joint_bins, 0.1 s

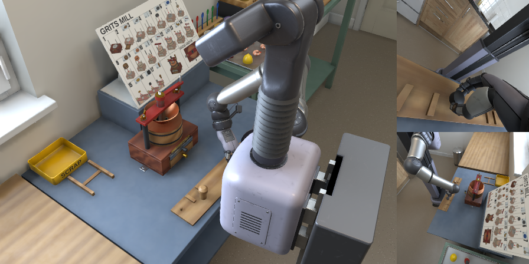R joints 110 85 28 97 -65 -74 -143, 249 -369 801, 1 -1 -100, -77 64 -1, 22, tips 13 20 104, 20 55 106, 5 55 105, -8 34 51. Torso joints 815. Base. Camera -55 506 1795, 32 -65 -69, -90 -44 -1

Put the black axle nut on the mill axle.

128 128 128 128 128 128 128 23 128 128 128 128 128 128 128 128 128 128 128 128 128 128 128 128
